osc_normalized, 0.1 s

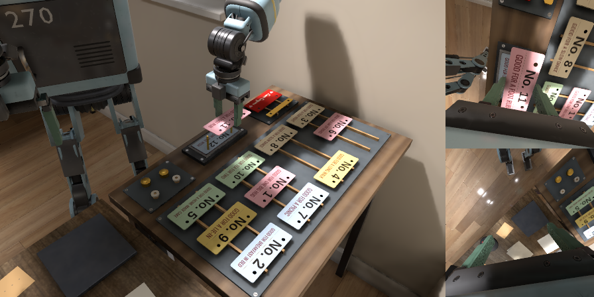R 425 -80 254, 0 0 -100, 0 100 0, 110. L 241 367 86, 0 0 -100, 87 50 0, 57. Base. Camera 976 110 627, -73 24 -64, 32 95 -2

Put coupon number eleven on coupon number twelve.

[0.000, 0.000, 0.000, 0.000, 0.000, 0.000, -1.00, -0.023, -0.059, -0.019, 0.000, 0.000, 0.000, 0.07, 0.000, 0.000, 0.000]
